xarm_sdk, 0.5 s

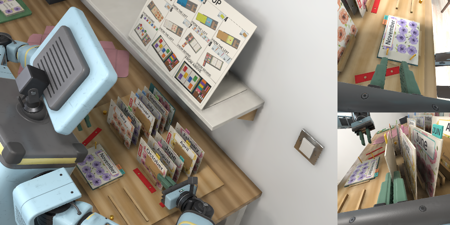R 474 -203 74, -2 98 -17, 100 0 -10, 3. L 346 117 94, 1 -73 -68, -100 -1 -1, 24. Base. Camera -156 -919 1380, 45 53 -72, 82 -56 10
right.set_servo_cartesian([474.2, -202.6, 73.9, -150.8, -78.6, 61.5])
right.set_gripper_position(21)
left.set_servo_cartesian([346.1, 117.3, 93.5, -179.4, -46.9, -90.0])
left.set_gripper_position(188)
base.move(0.0, 0.0, 0.0)

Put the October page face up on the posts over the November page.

right.set_servo_cartesian([477.5, -202.1, 139.9, -129.5, -73.9, 40.1])
right.set_gripper_position(1)
left.set_servo_cartesian([346.0, 117.5, 93.1, -179.4, -47.0, -90.0])
base.move(-0.1, 0.1, 0.0)
